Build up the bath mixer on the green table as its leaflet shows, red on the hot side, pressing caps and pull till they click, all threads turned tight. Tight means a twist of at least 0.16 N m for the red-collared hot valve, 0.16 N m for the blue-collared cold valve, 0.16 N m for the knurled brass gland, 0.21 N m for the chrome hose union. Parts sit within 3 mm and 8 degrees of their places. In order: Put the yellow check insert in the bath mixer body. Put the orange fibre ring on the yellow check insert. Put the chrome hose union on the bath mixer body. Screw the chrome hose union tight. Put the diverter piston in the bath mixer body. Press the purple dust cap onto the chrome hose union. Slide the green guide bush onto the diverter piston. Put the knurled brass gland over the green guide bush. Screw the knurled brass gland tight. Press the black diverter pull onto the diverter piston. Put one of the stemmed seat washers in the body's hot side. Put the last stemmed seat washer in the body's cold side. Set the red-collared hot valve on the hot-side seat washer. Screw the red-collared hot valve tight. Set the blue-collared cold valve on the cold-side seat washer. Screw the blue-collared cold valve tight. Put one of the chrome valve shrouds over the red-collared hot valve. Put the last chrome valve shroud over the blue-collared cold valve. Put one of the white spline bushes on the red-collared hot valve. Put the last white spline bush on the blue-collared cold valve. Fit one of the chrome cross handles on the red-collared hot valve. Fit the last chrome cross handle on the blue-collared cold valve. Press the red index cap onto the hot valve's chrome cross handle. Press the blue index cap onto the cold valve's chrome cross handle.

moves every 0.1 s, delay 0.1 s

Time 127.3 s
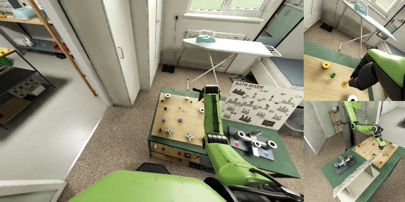C553 R595653368500600501556500583000t515536625i517551625m506544565r490542558e570618276

R535493479499515500500
R524496485500510500500
R512498493500505500500
R503499498
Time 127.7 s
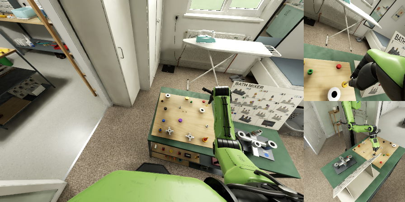C553 R609650359500600500572500569000t515536625i517551625m506544565r490542558e578617271

hold
hold
B500500497
B500500486
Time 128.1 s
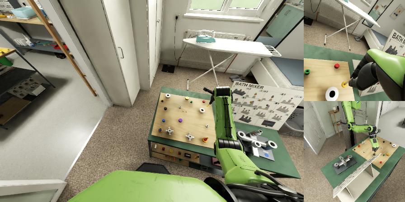C553 R610650359500600500573500568000t515536625i517551625m506544565r490542558e579617270

B500500471
R501500499500500500500 B500500455
B500500442
R501500498 B500500432
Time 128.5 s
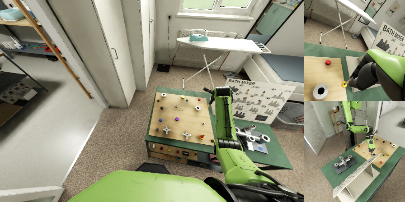C553 R610650359500600500573500568000t515536625i517551625m506544565r490542558e579617270

B500500426
B500500424
R500499500 B500500426
B500500431
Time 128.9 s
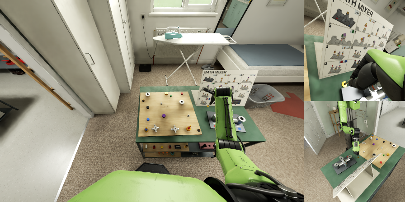C553 R610650358500600500573500568000t515536625i517551625m506544565r490542558e579617270

R500500500500500500500 B500500439
B500500451
R499500500 B500500465
R499499501 B500500481
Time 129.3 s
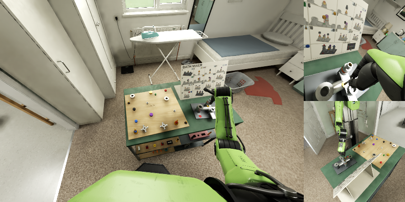C553 R610650359500600500573500568000t515536625i517551625m506544565r490542558e579617270

R499499501
R499499501
hold
hold
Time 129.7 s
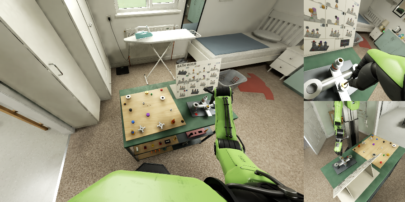C553 R610650359500600500573500568000t515536625i517551625m506544565r490542558e579617270

R500500500
hold
hold
hold
R501500500
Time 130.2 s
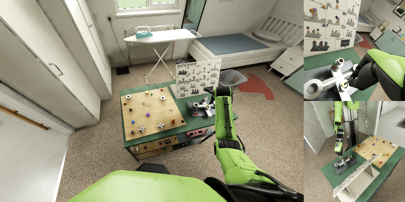C553 R610650359500600500573500568000t515536625i517551625m506544565r490542558e579617270

R503501499500501500500
R505502499
R505503499500501500500
R503504499
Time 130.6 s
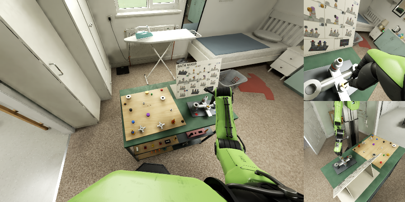C553 R612651359500600500574500567000t515536625i517551626m506544565r490542558e579616270

R501505499
R500506499
R500506500
R500506500500499500500
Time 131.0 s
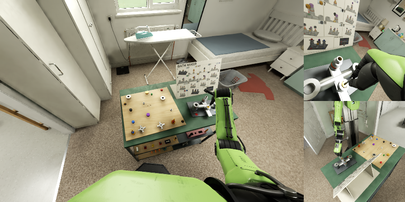C553 R612653358500600500574500567000t515536625i517551626m506544565r490542558e579617270

R500506500
R499506500
R499505500
hold
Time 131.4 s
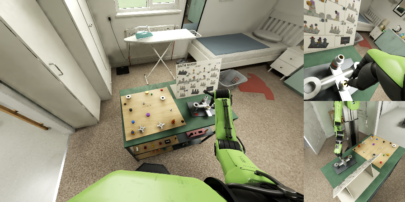C553 R612656358500600500573500568000t515536625i517551626m506544565r490542558e579617269

hold
R500500500
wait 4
R501499500
hold
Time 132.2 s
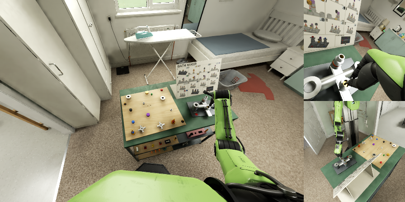C553 R612656358500600500573500568000t515536625i517551626m506544565r490542558e579617269

hold
hold
Rt502508498i500497499
Rt500502500i500499500
Rt500499500i500501500
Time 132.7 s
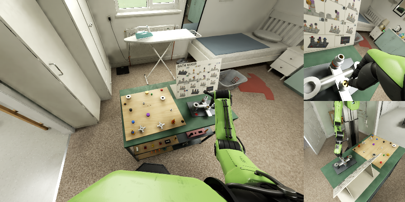C553 R612656358500600500574500568000t515536625i517551626m506544565r490542558e579617269

Rt500498500i500502501
Rt500497499i500503501
Rt500497499i499506501
Rt500491499i497517501m500499504r500499504
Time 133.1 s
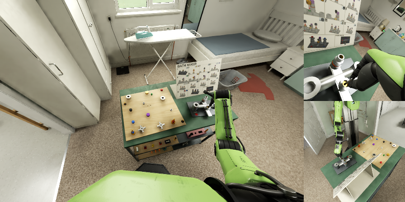C553 R612656358500600500574500568000t515533625i517552626m506544565r490542558e579617269

Rt500495500i498514501m500500506r500499506
Rt500499500i499509499m500500506
Rt500503500i500500498m500501503r500500504
Rm500500502r500500503
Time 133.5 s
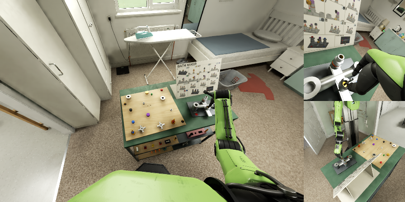C553 R612656358500600500574500568013t515527625i515566627m506544570r490541563e579617269

Rm500500502
R500498500
R500491500
R500484500500501500500m500499501
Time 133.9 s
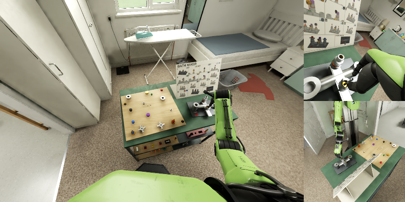C553 R612654358500600500574500568009t515530624i515564625m506544573r490541566e579617270

R500480500500502500500
R500482499500502500500
R500488500
hold
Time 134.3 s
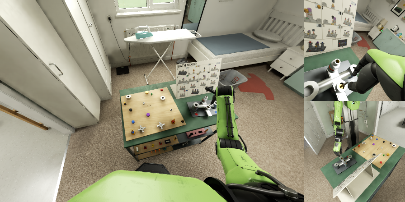C553 R612648358500600500575500566009t515530624i515564625m506543574r490541566e580616270

hold
hold
B500500501
B500500510
B500500526
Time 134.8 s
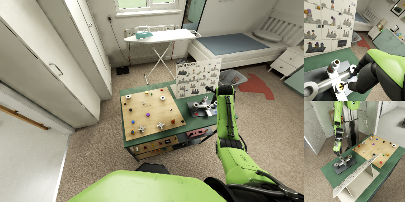C553 R612648358500600500575500566009t515530624i515564625m506543574r490541566e580616271

R498500501 B500500545
B500500559
B500500568
R499499500 B500500570
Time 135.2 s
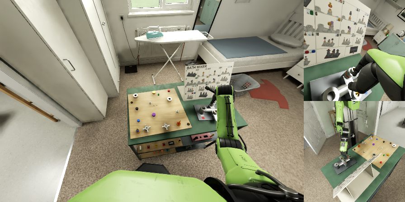C553 R612648359500600500575500566009t515530624i515564625m506543574r490541566e580616271

B500500568
B500500560
R500500500 B500500549
B500500532
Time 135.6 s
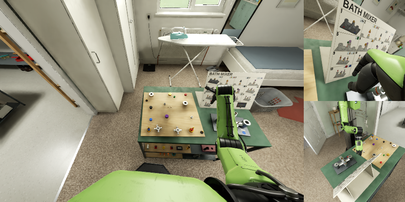C553 R612647359500600500575500566009t515530624i515564625m506543574r490541566e580616271

R501500499 B500500514
R502500498
hold
hold
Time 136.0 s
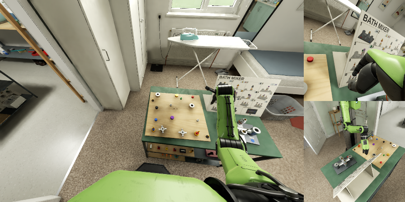C553 R612647358500600500575500566009t515530624i515564625m506543574r490541566e580616270

R499500501
hold
hold
hold
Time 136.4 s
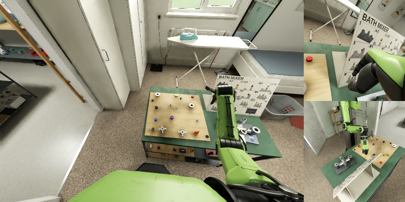C553 R612648358500600500575500566009t515530624i515564625m506543574r490541566e580616271

Rt500499500i500502501m500500501
Rt500490502i500512503m499501510
Rt500475502i503526502m498514535
Rt500466500i507534499m497544548
Rt500468497i506528497m499558539
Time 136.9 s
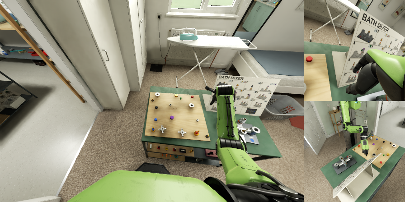C553 R612648358500600500575500566036t515514627i516582628m505548598r490541566e580616271

Ri506517496m502543516
Rm503525501
Rm502510499
hold
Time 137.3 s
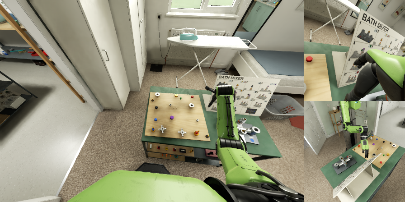C553 R612648358500600500575500566096t514489623i523602626m506602625r490541566e580616271

hold
R497501499500499500500t500502501i500502500m500499500
R482505496500495500500t500513501i500494500m500491500
R465510492500490500500t500515501i500490500m500488500
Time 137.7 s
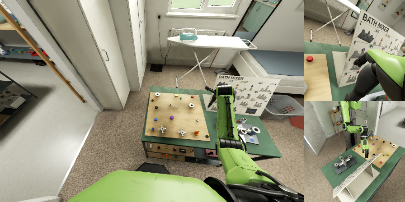C553 R611648358500600500574500567096t515489623i523602625m506605625r490541566e580616270

R453514489500486500500i500489500m500488500
R447516488500484500500i500490499m500488500
R445517488500482500500i500490500m500488500
R444517489500481500500t500501498i500489500m500488500
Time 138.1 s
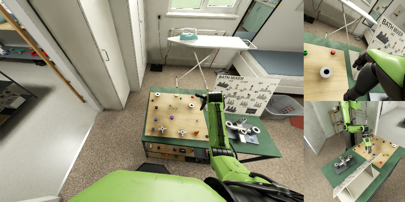C553 R592654354500600500559500581068t515505626i523588625m506589625r490541566e573623263

R444517489499481501500t500509499i500488500m500488500
R444517489499481501500t500511500i500495500m500495500
R444517488500481500500t500511500i500495500m500495500
R444517488500480500500t500503500
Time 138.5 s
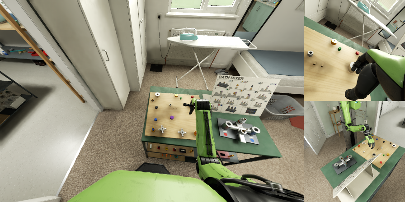C553 R570660349500600500535500594049t515513624i523576625m506577625r490541566e560630256

R444517488500481500500t501513499i500490499m500491498r500500498
R445517489500481501500t500504500i500499500m500499500r500499500
R451514490500484501500t501510499i500496499m500495499r500500499
R460511492500487501500t500497500i500504500m500503501r500500501
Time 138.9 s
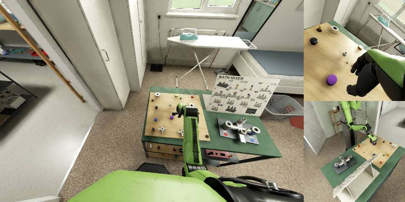C553 R546668344500600500506500600034t515522624i523571625m506572625r490540565e541634249

R476507495500492500500
hold
R498500500
hold
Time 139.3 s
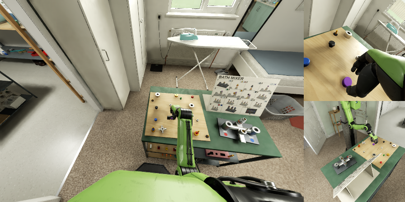C553 R540670343501600500499500600039t515520624i523574625m506574625r490540566e536635247

hold
hold
R500509500
R500517500
R500520500
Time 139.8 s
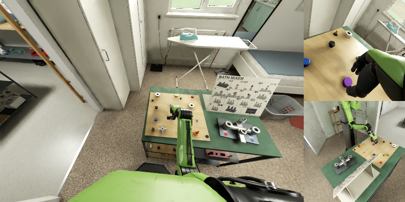C553 R540671343500600500499500600039t515519624i523574625m506574625r490540566e536635247

R500517500500501500500
R500511500
hold
hold
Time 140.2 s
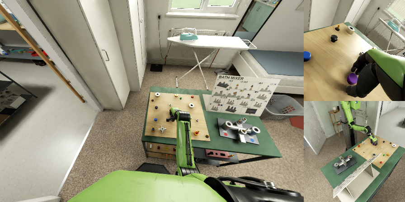C553 R540678343500600500500500600039t515519624i523574625m506574625r490540566e536635246

Rt500504500i500497500m500496500
Rt500505500i500496500m500495500
hold
Rt500504500i500496500m500495500
Ri500496500m500495500
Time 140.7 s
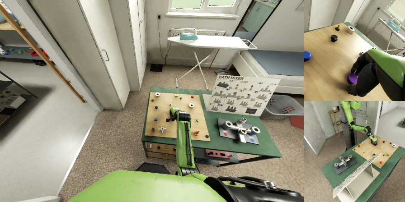C553 R540678343500600500500500600032t515523624i523570625m506569625r490540566e537635246

Rt500503500i500496500m500495500
Rt500504500i500496500m500495500
Ri500496500m500495500
Rt500504500i500496500m500495500
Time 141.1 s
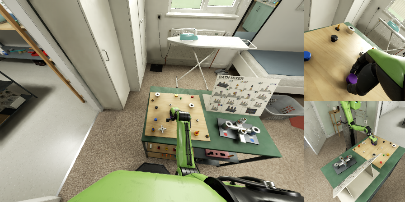C553 R540678343500600500500500600025t515525624i523566625m506564625r490540566e537635246

Rt500499500i500498500m500501500
Rt500509498i500498499m500497498r500500499
Rt501518495i499494498m500493496r500500497
Rt502525492i499491497m499489495
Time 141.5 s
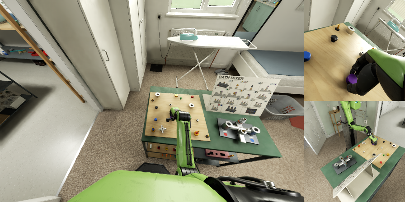C553 R540678343500600500500500600022t515526624i524564625m506562625r490540565e537635246

Rt502523493i499490497r500500497
Ri498489497m499489496r500500497
hold
Rr500500497
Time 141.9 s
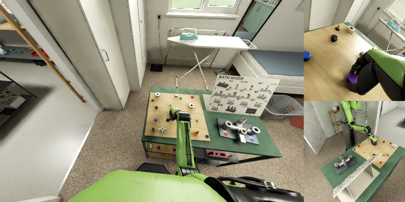C553 R540678343500600500500500600019t515528624i524564625m506561625r490541561e537635246

R500498500
R501486500r500501497
R505472502500501500500
R518467509500505500500
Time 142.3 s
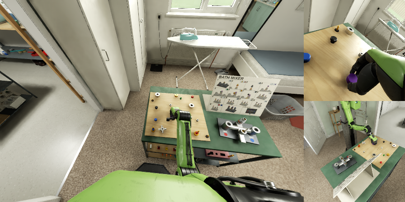C553 R540672343500600500500500600019t515528624i523564625m506561625r490541558e537635247

R531471515500510500500i499489496r500501498
R541478520500514500500
R545485521500515500500
R547488521500516500500
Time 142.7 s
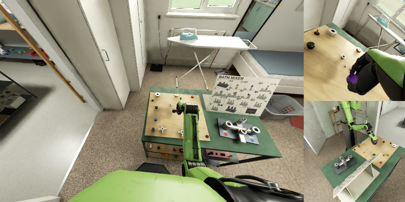C553 R553663349500600500515500599019t515528624i524563625m506561625r490542556e544633253

R547488521500516500500
R547488522500515500500t502515496i498493498m500493497r500501500
R548488522500515499500
R548489521500514499500t502516496m500492497
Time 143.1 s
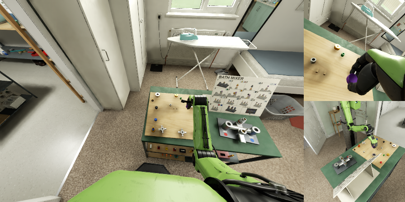C553 R572658358500600500536500593020t515527624i523563625m506561625r490543556e557629263

R547489520500513499500
R541490517500511499500t501519494i499491497m500491496
R532491514500509500500t501521493i499490497m500490496
R519495508t502522493i499489497
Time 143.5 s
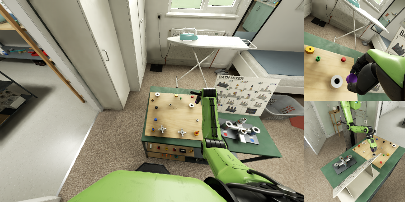C553 R590654366500600499552501586020t515527624i523563625m506561625r490543556e567621272

hold
R501499499501500499500i498489496
hold
R500500499
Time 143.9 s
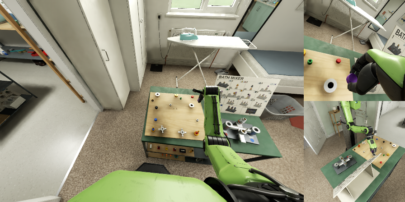C553 R593653367500600500554500584019t515528624i523563625m506561625r490543556e569619275

hold
Rt501515496i499493498m500493497
B500500496
B500500484
